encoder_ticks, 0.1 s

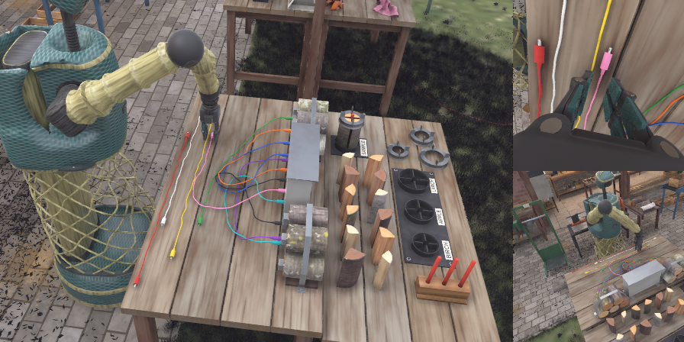R joints 128 5 44 121 -67 -40 4, 537 72 48, 0 0 -100, 100 -9 0, 30. Torso joints 634. Base. Camera 710 -1627 1405, 2 74 -68, 100 2 5
3500,2110,2548,3427,1284,1596,2094,30,634,0,0,2048

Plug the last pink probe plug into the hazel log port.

3489,2108,2547,3421,1273,1595,2099,20,635,0,0,2048
